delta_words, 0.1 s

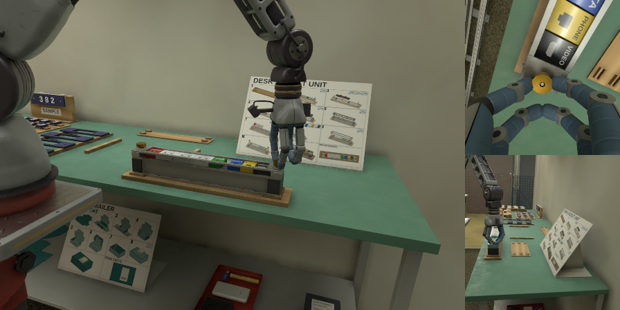R 138 224 688, 7 100 1, -15 0 99, 18, tips 18 -17 146, 18 17 146, -18 5 142, -18 -6 142. Base. Camera 322, 1 30 95, 100 -4 0

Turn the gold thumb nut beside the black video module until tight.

R left 1 near 6 cw 21 close 15t500518492i500475489m500489494r500512494 B500500500
